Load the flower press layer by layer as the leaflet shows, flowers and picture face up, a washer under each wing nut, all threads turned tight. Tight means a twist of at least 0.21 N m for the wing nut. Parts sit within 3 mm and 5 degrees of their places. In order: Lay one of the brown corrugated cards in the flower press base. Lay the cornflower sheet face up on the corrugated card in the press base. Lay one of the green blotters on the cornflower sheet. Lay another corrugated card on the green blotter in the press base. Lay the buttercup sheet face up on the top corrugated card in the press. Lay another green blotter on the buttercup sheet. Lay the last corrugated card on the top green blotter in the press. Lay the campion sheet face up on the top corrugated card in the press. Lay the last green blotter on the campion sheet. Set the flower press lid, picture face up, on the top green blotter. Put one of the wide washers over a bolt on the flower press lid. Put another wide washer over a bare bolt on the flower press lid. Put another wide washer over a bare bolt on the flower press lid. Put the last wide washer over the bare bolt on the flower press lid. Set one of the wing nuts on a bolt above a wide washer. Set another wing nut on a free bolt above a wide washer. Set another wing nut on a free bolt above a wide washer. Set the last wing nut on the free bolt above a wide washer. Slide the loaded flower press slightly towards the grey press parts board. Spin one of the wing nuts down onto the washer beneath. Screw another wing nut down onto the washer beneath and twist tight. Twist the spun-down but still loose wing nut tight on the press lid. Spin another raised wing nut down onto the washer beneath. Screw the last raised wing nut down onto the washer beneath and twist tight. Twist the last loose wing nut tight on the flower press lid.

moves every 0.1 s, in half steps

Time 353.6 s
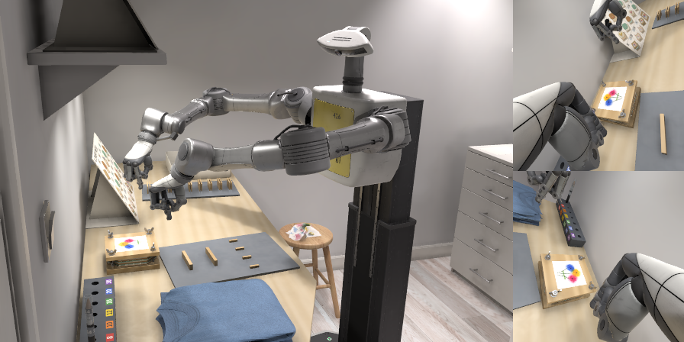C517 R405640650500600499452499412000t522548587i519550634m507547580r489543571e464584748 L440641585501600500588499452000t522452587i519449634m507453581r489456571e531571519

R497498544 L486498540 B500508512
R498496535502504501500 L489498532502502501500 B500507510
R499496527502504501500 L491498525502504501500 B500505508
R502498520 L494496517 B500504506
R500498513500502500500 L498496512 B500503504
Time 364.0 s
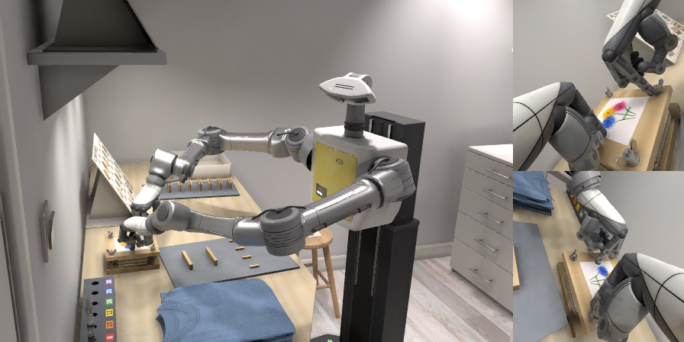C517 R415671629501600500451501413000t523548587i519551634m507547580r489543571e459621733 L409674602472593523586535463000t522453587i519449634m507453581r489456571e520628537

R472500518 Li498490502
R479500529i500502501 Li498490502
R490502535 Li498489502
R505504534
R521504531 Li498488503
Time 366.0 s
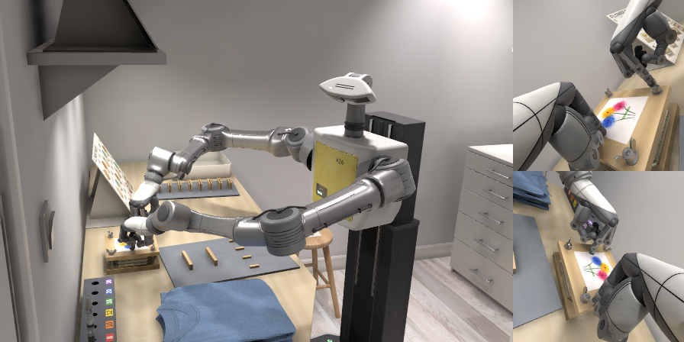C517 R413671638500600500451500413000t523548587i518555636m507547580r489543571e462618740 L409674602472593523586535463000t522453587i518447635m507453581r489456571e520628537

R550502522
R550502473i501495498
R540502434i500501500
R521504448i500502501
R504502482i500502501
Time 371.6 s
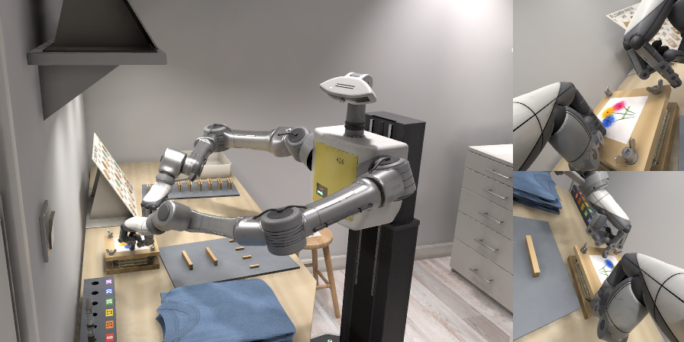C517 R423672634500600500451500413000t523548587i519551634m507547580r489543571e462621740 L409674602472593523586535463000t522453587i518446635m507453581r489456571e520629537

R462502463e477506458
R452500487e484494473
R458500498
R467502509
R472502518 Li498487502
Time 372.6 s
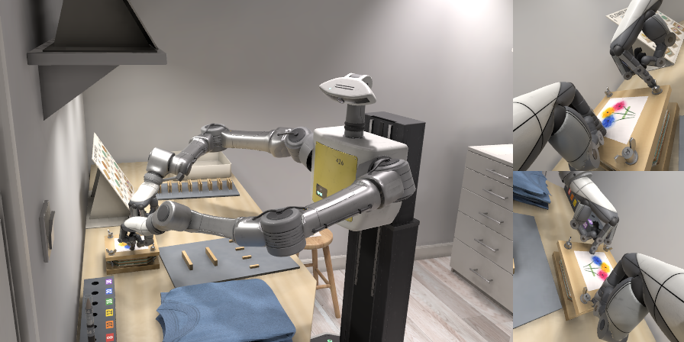C517 R412672636500600500451500413000t523548587i518553635m507547580r489543571e462619739 L409674602472593523586535463000t522453587i518447635m507453581r489456571e520629537

R550502526
R550502479
R542502434
R525502443
hold
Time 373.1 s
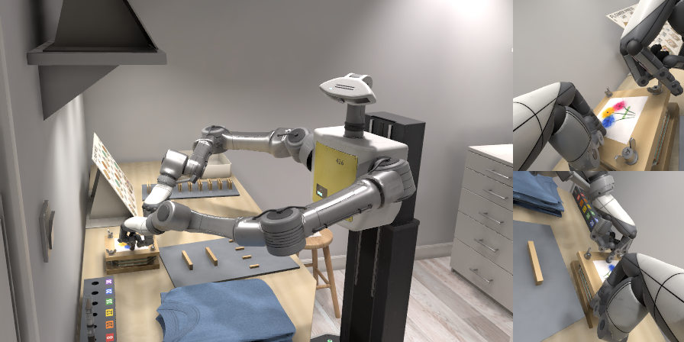C517 R424672632500600500451500413000t523548587i519551634m507547580r489543571e462621738 L409674602472593523586535463000t522453587i518447635m507453581r489456571e520629537

hold
hold
hold
hold
R474502491
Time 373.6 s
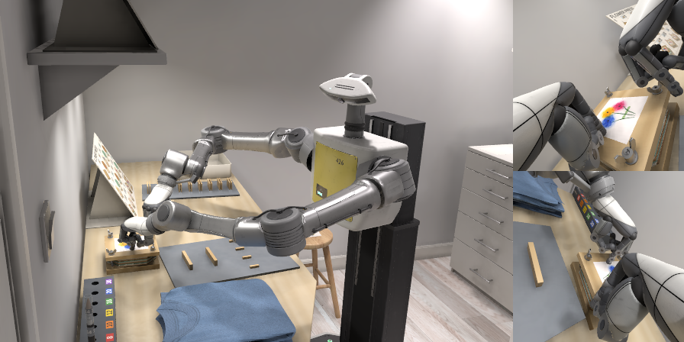C517 R424672631500600500451500413000t522548587i519551634m507547580r489543571e462621738 L409674602472593523586535463000t522453587i518446635m507453581r489456571e520629537

R451502483
R448504486
R459502496
R467502509
R472502518
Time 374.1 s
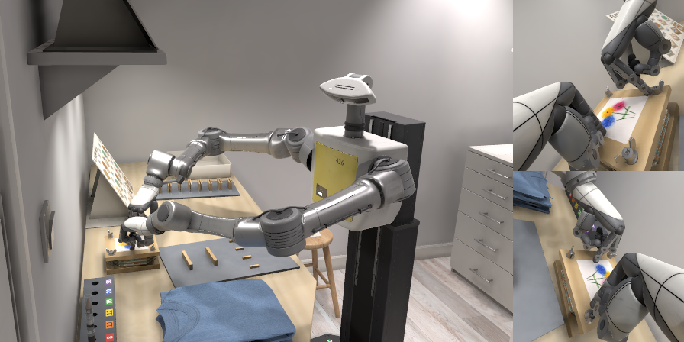C517 R413672630501600500451500413000t523548587i519551634m507547580r489543571e459622733 L409674602472593523586535463000t522453587i518446635m507453581r489456571e520629537

R479502529
R488502534
R502502535
R518504534
R537504534
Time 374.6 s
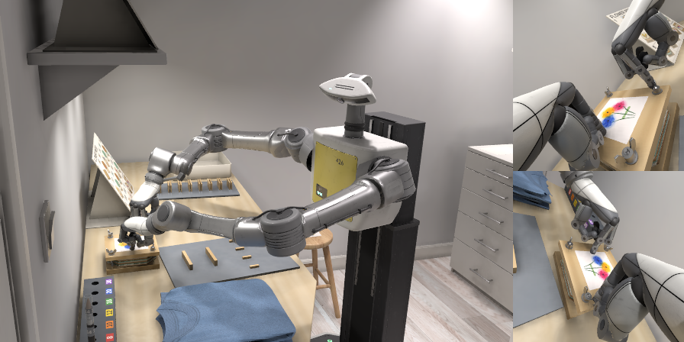C517 R413672638500600500451500413000t523548587i517558636m507547580r489543571e462620739 L409674602472593523586535463000t522453587i518447635m507453581r489456571e520629537

R549504528e523482538
R555504483i501494498
R544504435i501495499
R500504434i500501500
R462502463 Li498488502
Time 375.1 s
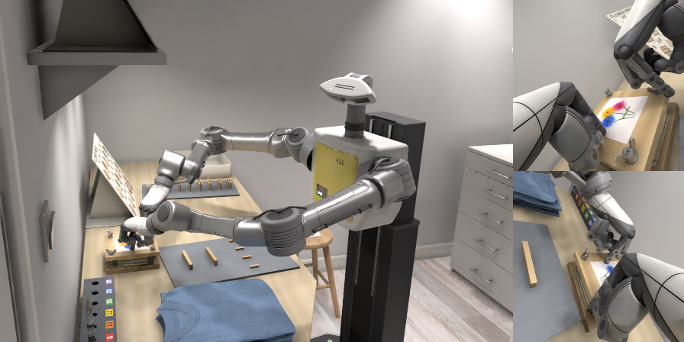C517 R420673630500600500450500413000t523548587i519551634m507547580r489543571e461622737 L409674602472593523586535463000t522453587i518446635m507453581r489456571e520629537

R453500488
R460500500
R467502509
R472502518i499504501
R476502532i499504502
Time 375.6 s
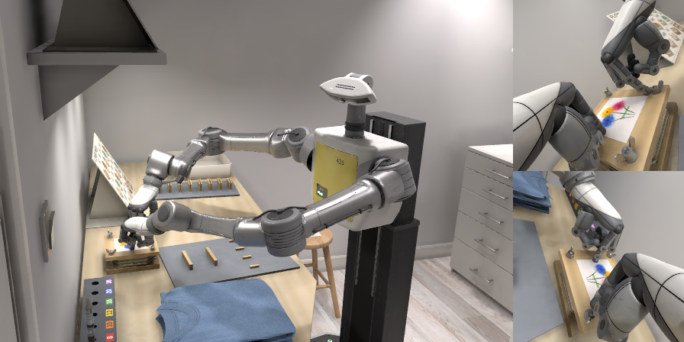C517 R412672631501600500451500413000t523548587i519553634m507547580r489543571e459622733 L409674602472593523586535463000t522453587i518444636m507453581r489456571e520629537

R484504539i499504502
R492504535i499503501
R497506527i499497499
R498508518i500493498 Li498491501
R493504514i500490497 Li498492501
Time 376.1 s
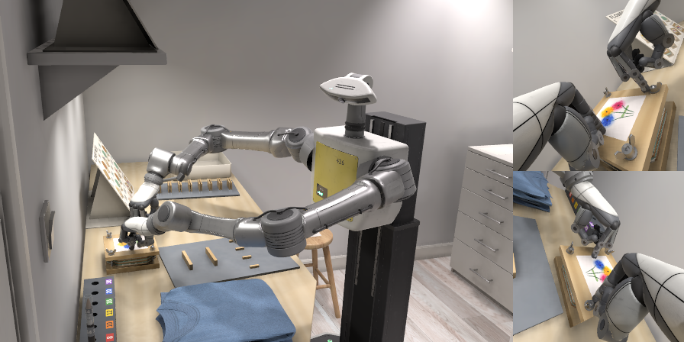C517 R413672634500600499451499413000t523548587i517563637m507547580r489543571e461620737 L409674602472593523586535463000t522453587i518444636m507453581r489456571e520629537

R481482510i501488497
R469460504i501486496 Li499492501
R445462489i501485496
R429484473i501492497 Li499493501
R421498459i500501500e469502432
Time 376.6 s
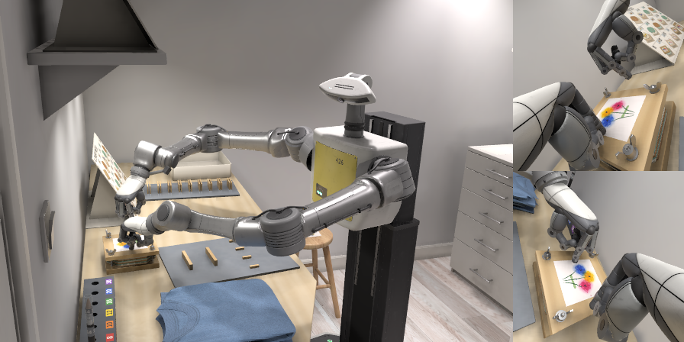C517 R400665631501600500451500413000t523548587i519547633m507547580r489543571e457618731 L409674603472593523586535463000t522453587i518445635m507453581r489456571e520629537

R421500459i499503501
R423498460501500503500
R430498464i500502501
R453500477
R480502491499500502500
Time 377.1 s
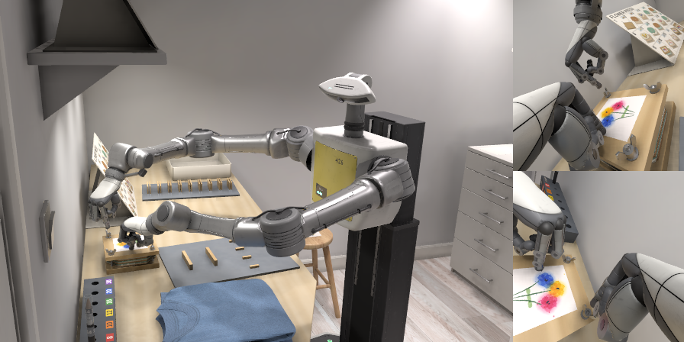C517 R384665623501600500451501413000t523548587i519552635m507547580r489543571e451619712 L409674603472593523586535463000t522453587i518445635m507453581r489456571e520629537

hold
R498500499
hold
hold
R485506505497500514500 Li499493501
R474510512493500525500
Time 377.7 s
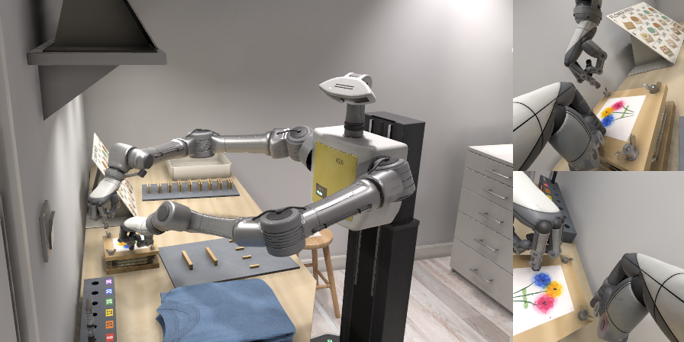C517 R383665623499600500451499413000t523548587i519552635m507547580r489543571e451620713 L409674603472593523586535463000t522453587i518445636m507453581r489456571e520629537

R480520510494500517500
R490528503 Li498494501
R498530499
R500524500
R501514504 Li499494501
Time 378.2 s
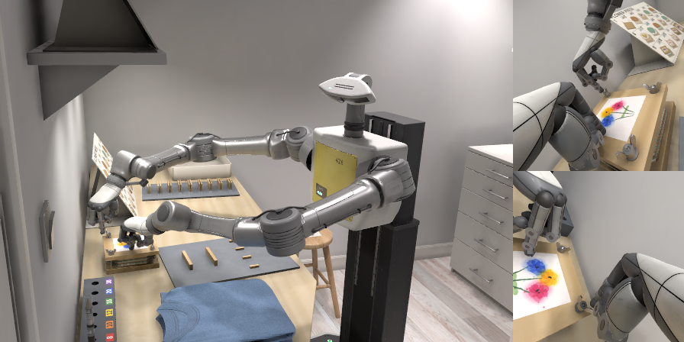C517 R379671624488599497452491413000t523548587i519552635m507547580r489543571e452624716 L409674603472593523586535463000t522453587i518445635m507453581r489456571e520629537

R502506511
R510502519
R520502526
R535502532i500497499
R548502527
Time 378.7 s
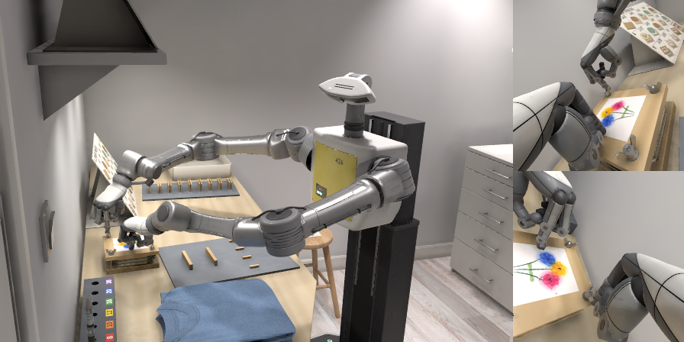C517 R383671629488599497451491413000t523548587i518556636m507547580r489543571e455624724 L409674603472593523586535463000t522453587i518445635m507453581r489456571e520629537

R552502480i500495498 Li499494501
R539502433e490510469
R500504434i500501500e481506446 Li499495501
R463502461i500499500
R452502485
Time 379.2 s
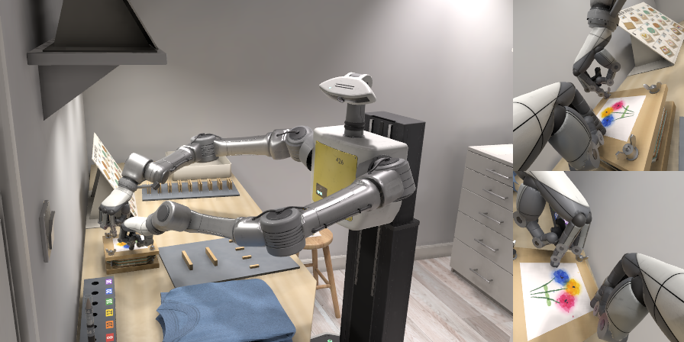C517 R390672621488599497451492413000t523548587i519551634m507547580r489543571e453625718 L409674603472593523586535463000t522453587i518445635m507453581r489456571e520629537

R458500498i500499500
R467500509i500501500
R473500516
R480500527
R488502534
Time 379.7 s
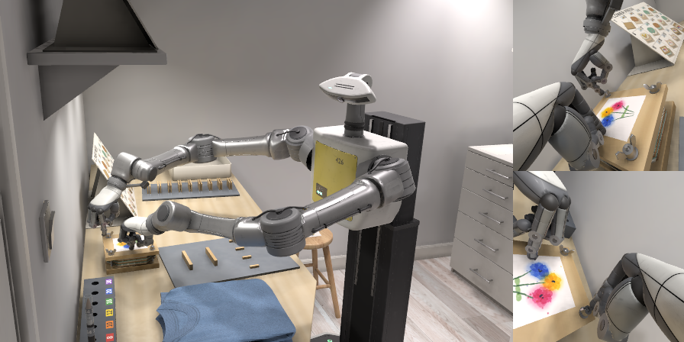C517 R380671623489599496452491413000t522547587i519550634m507547580r489543571e452624715 L409674603472593523586535463000t522453587i518445635m507453581r489456571e520629537

R502504535 Li499496501
R518504532i499502501
R537502532
R550502526i499502501
R552502480i500501500
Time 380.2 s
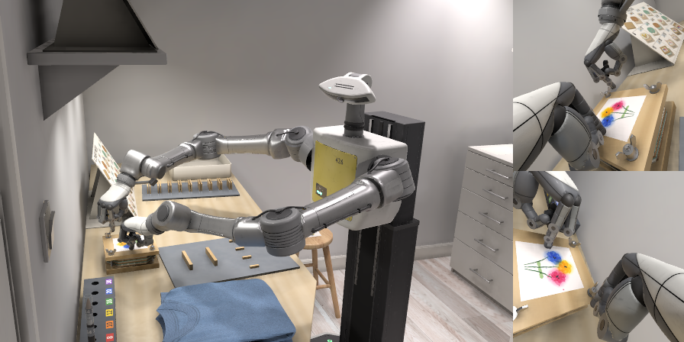C517 R387671632488599497451491413000t522548587i518552635m507547580r489543571e456624726 L409674603472593523586535463000t522453587i518445635m507453581r489456571e520629537

R539502433i500499500 Li499496500
R500504434e481508446
R463502461e482498449
R452500487
R458500498
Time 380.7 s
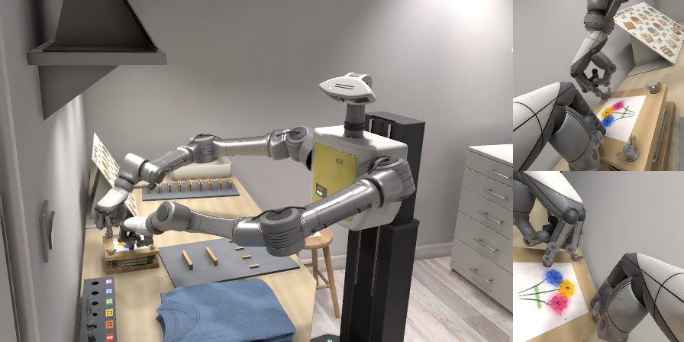C517 R385672620489599497451492413000t523548587i519552634m507547580r489543571e453625716 L409674603472593523586535463000t522453587i518445635m507453581r489456571e520629537

R468500508
R473502516
R480502527i500501500
R488502534 Li499497500
R505502534
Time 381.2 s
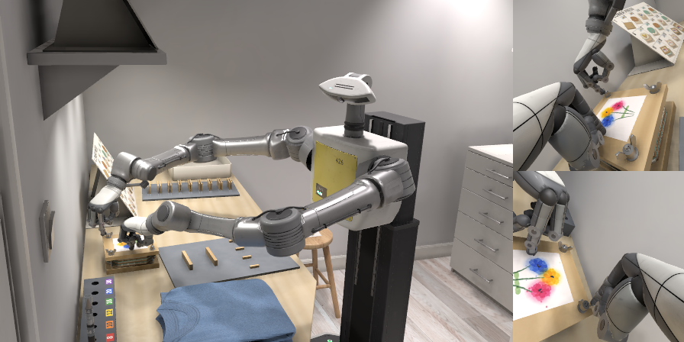C517 R380672624489599497452491413000t523548587i518553635m507547580r489543571e453624716 L409674603471593523586536463000t522453587i518445635m507453581r489456571e520629537

R521502531i500497499
R537502532
R550504526
R552502480i501494498
R539500433i500498500
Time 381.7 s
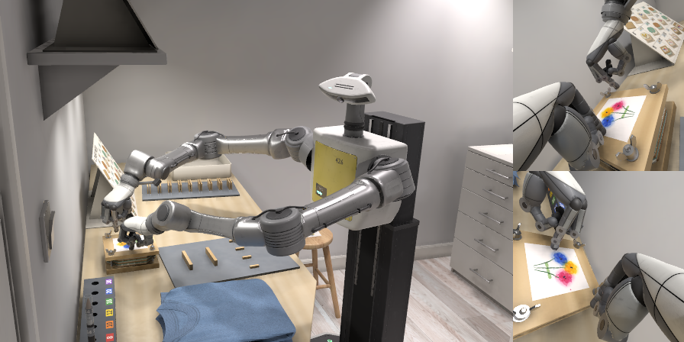C517 R390672630488599496451491413000t523548587i519551634m507547580r489543571e456624726 L409674603472593523586535463000t522453587i518445635m507453581r489456571e520629537

R500502434e481506446
R463502461i500501501
R452502487
R460502499
R468500508
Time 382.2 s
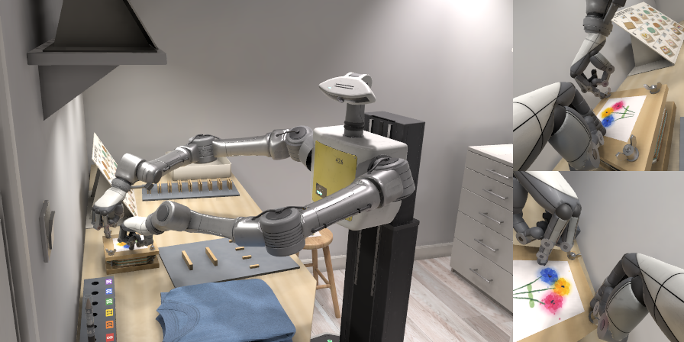C517 R384672621489599497451492413000t523548587i519551634m507547580r489543571e452625715 L409674603472593523586535463000t522453587i518446635m507453581r489456571e520629537

R473500516i500499500
R480500527i500499500
R488502534i500499500
R503502533i499500500
R518502532i500499500
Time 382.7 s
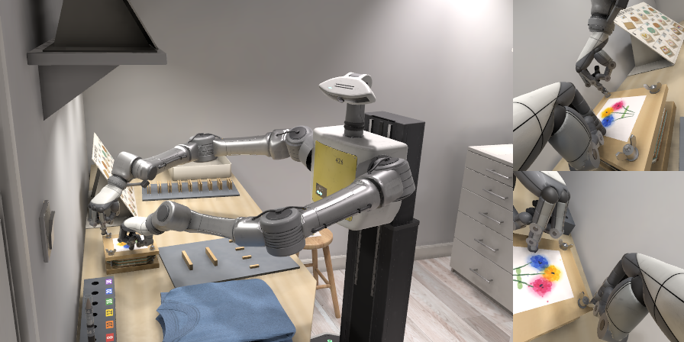C517 R380672627488599496452491413000t523548587i518553635m507547580r489543571e453624718 L409674603471593523586535463000t522453587i518445635m507453581r489456571e520629537

R537502532
R550504526
R552502480
R544502435
R525502443e488504468
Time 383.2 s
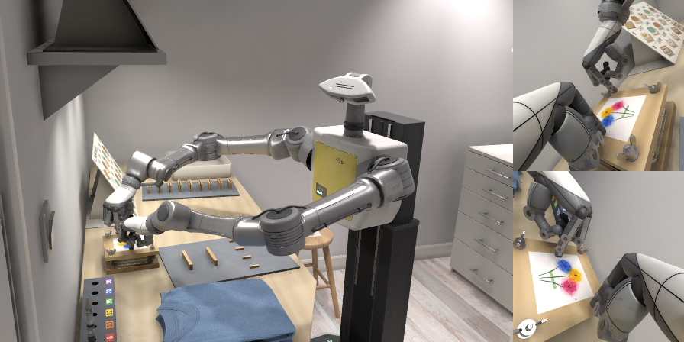C517 R392672625488599497451491413000t523548587i519552635m507547580r489543571e455625724 L409674603471593523586535463000t522453587i518445635m507453581r489456571e520629537

R509502475
hold
hold
R474500491
R451500483
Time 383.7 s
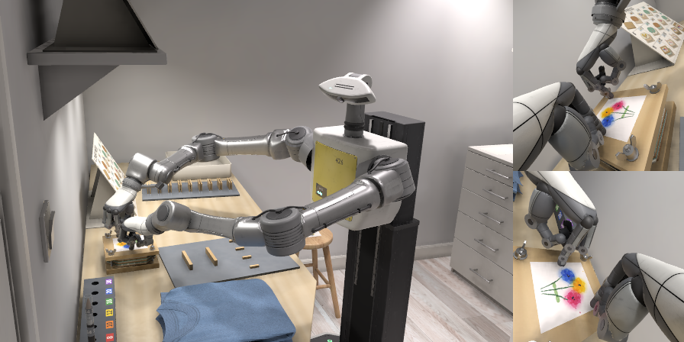C517 R391672622488599497451491413000t523548587i519552634m507547580r489543571e454625721 L409674603471593523586535463000t522453587i518445635m507453581r489456571e520629537

R450502484
R459502496
R467500509
R473500516
R480500527
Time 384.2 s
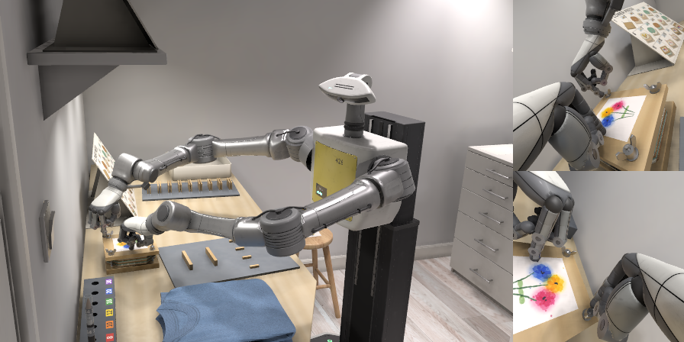C517 R381672622489599497452492413000t523548587i519551634m507547580r489543571e452624714 L409674603471593523586535463000t522453587i518445635m507453581r489456571e520629537

R488502534
R505504534
R521502531
R538502530i500497499
R548502526
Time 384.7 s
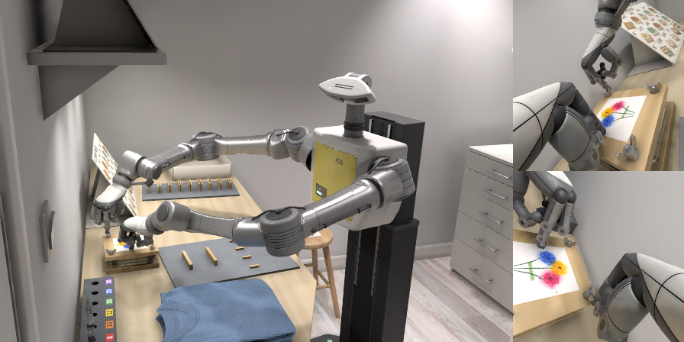C517 R384672630488599497451491413000t523548587i518555636m507547580r489543571e455624724 L409674603472593523586535463000t522453587i518446635m507453581r489456571e520629537

R552502478
R539502433i500498500
R500504434i500499500
R463502459
R452502485e485492459
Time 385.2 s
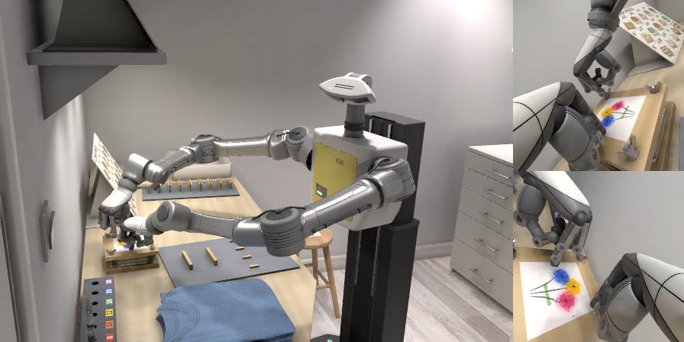C517 R389672621488599497451492413000t523548587i519551634m507547580r489543571e453626718 L409674603472593523586536463000t522453587i518445635m507453581r489456571e520629537

R458500498i500501500
R468498508
R473500516
R480502527i499503501
R490502535i499503501
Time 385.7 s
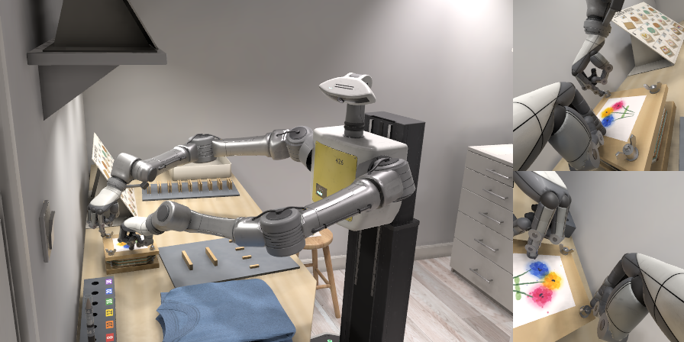C517 R380672623489599497452491413000t523548587i518553635m507547580r489543571e452624715 L409674603471593523586536463000t522453587i518445635m507453581r489456571e520629537

R505502534i499503501
R519502530
R538502530i500497499
R550504526i501494499
R552502480i501492498
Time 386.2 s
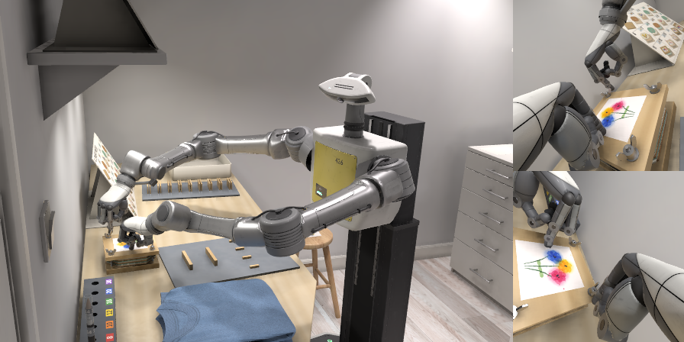C517 R387672632488599497451491413000t523548587i518557636m507547580r489543571e456623727 L409674603472593523586535463000t522453587i518446635m507453581r489456571e520629537

R539502433i501493498
R501502432i500497499
R463502459i500499500
R452502485
R458500498
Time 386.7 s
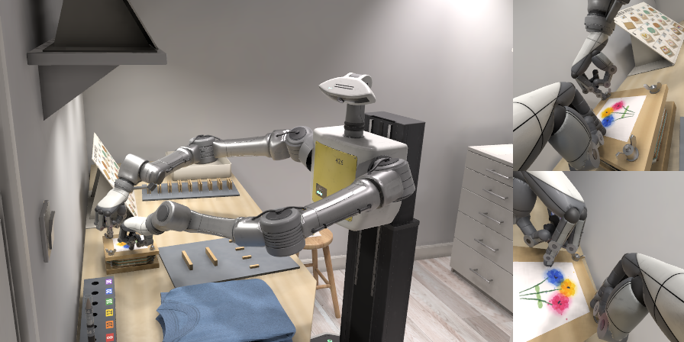C517 R385672620489599497451492413000t523548587i519551634m507547580r489543571e453626716 L409674603471593523586535463000t522453587i518445635m507453581r489456571e520629537

R467500509
R473500516
R480500527
R488502534e504492518
R505502534e508490531
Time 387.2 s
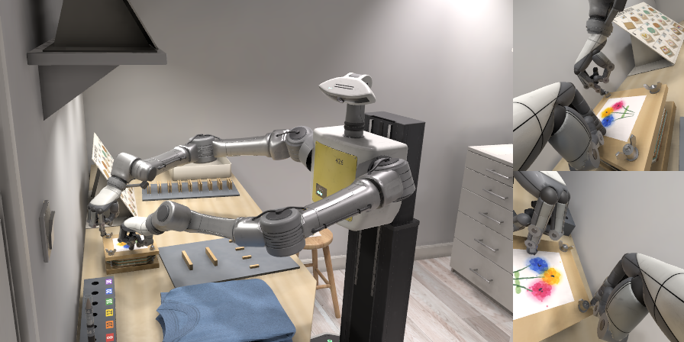C517 R379672625488599497452491413000t523548587i518554635m507547580r489543571e453624716 L409674603472593523586535463000t522453587i518445635m507453581r489456571e520629537

R521502531
R537502532i500497499
R550502526i501497499
R552502480i501496499
R539502433
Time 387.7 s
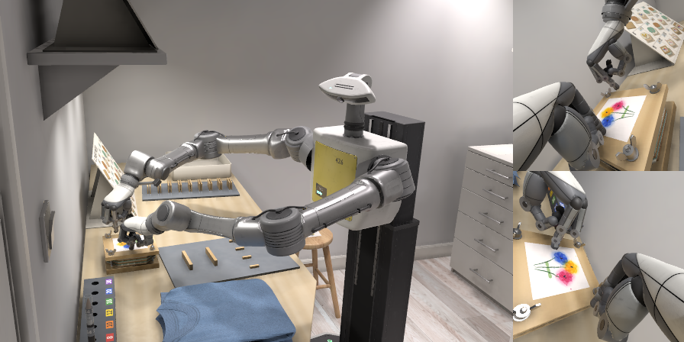C517 R388672632488599497451491413000t523548587i519552635m507547580r489543571e456624726 L409674603472593523586535463000t522453587i518445635m507453581r489456571e520629537

R501502432
R463502459
R452502487
R460500499
R468500508
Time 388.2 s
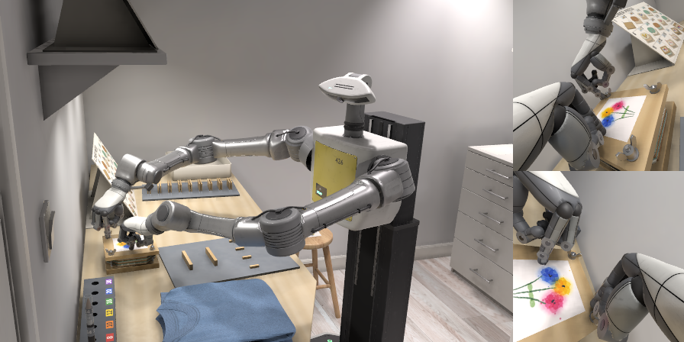C517 R384672620489599497451492413000t523548587i519552635m507547580r489543571e452625715 L409674603471593523586535463000t522453587i518445635m507453581r489456571e520629537

R473500516
R480500527
R488502534i499501500
R503502533
R519502530
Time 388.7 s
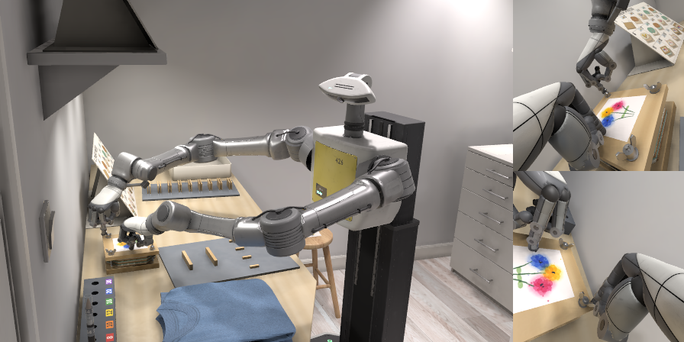C517 R380672626488599496452491413000t523548587i518553635m507547580r489543571e453625718 L409674603471593523586535463000t522453587i518445635m507453581r489456571e520629537

R537504534e515490548
R550504526
R554502479
R542502434
R525502443i500502501
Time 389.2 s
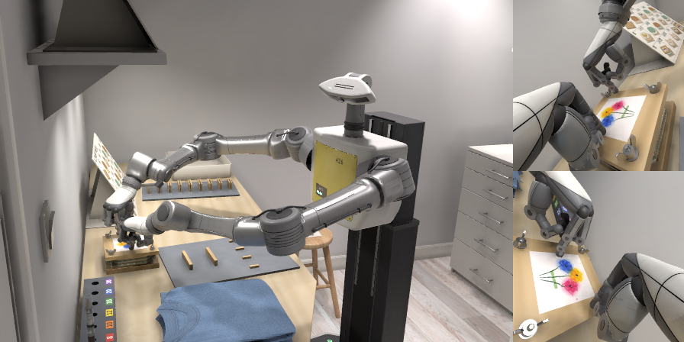C517 R391672627488599496451491413000t522547587i519550634m507547580r489543571e455625724 L409674603471593523586535463000t522453587i518445635m507453581r489456571e520629537

hold
R501500498
hold
R495502496
R474502489
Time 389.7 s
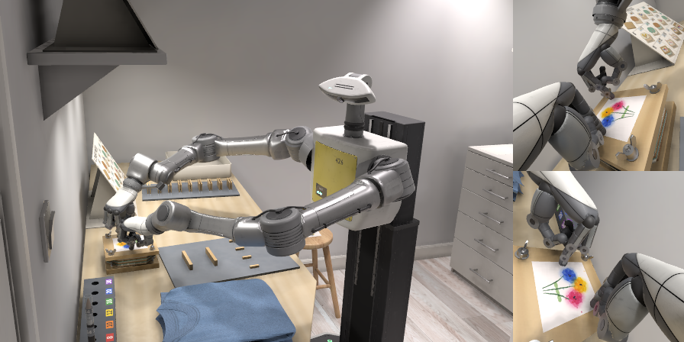C517 R393672622488599497451491413000t522548587i519552635m507547580r489543571e455625722 L409674603471593523586535463000t522453587i518445635m507453581r489456571e520629537

R453502483
R452502487
R459500496
R468500508
R472500518
